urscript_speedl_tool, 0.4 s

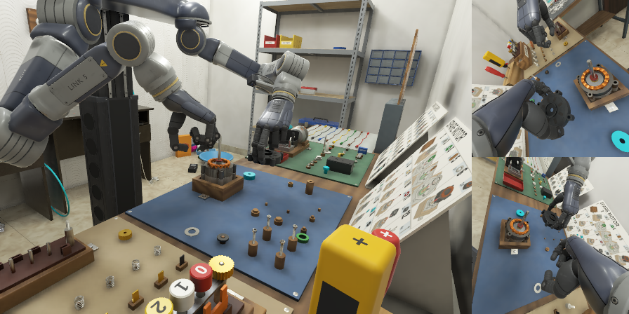R -78 179 548, 0 100 0, 93 0 38, 12, tips 17 27 106, 17 66 108, 6 43 74, -10 40 66, -21 39 59. L 91 205 665, 3 100 6, 45 -7 89, 71, tips 15 -4 124, 24 -89 125, 6 -90 125, -10 -42 56, -22 -41 51. Base. Camera 332, 2 32 95, 100 -6 0

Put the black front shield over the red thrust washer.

speedl(in_tool([0.000, 0.000, 0.000, 0.00, 0.00, 0.00]), a=5) # right
rq_move(222) # right
set_thumb([0.000, 0.000, 0.000]) # right
set_index([0.000, 0.000, 0.000]) # right
set_middle([0.000, 0.000, 0.000]) # right
set_ring([0.000, 0.000, 0.000]) # right
set_little([0.000, 0.000, 0.000]) # right
speedl(in_tool([0.177, -0.030, -0.129, 0.00, -0.02, 0.15]), a=5) # left
rq_move(105) # left
set_thumb([0.000, 0.000, 0.000]) # left
set_index([0.000, 0.000, 0.000]) # left
set_middle([0.000, 0.000, 0.000]) # left
set_ring([0.000, 0.000, 0.000]) # left
set_little([0.000, 0.000, 0.000]) # left
set_base([0.000, 0.000, 0.000])
